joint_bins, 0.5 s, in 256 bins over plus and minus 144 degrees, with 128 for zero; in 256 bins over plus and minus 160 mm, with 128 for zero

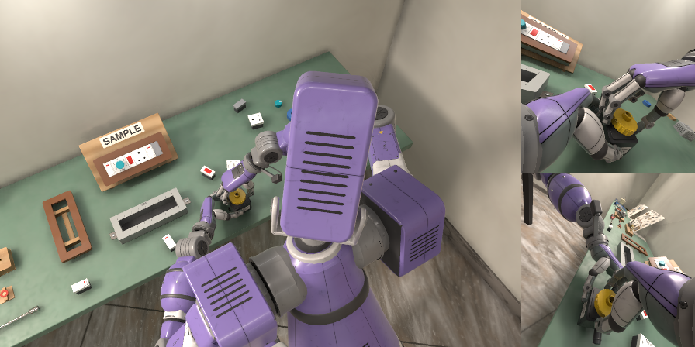R joints 95 38 -92 107 76 -45 -9, 435 1 67, 0 -1 -100, 21 98 0, 54, tips 15 12 124, 23 81 126, 6 82 126, -10 41 66. L joints 25 33 -31 108 58 -25 41, 439 16 35, 3 -89 -45, -100 -3 0, 56, tips 15 -9 125, 20 -80 126, 4 -80 125, -13 -81 121. Torso joints 441. Base. Camera -155 229 1210, 47 -24 -85, -49 -87 -2

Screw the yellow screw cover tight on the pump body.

129 115 131 105 155 102 68 143 128 128 128 128 128 128 129 129 128 128 128 128 128 128 128 128 128 128 128 110 128 128 128 128 128 128 128 128 128 128 128 128 128 128 128 128
